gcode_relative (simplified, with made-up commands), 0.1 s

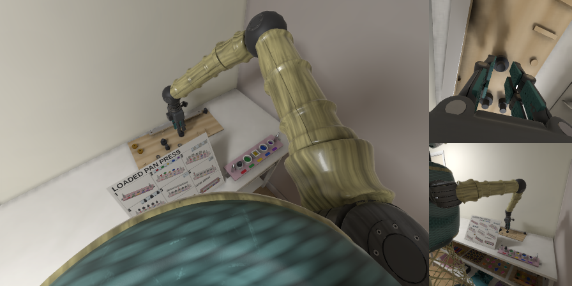R 813 -67 80, 0 0 -100, -96 -29 0, 28. Base. Head -20 54. Camera 119 -25 854, 55 -20 -81, -34 -94 0

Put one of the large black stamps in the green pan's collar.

G91 G1 X0.3 Y0.0 Z-6.8
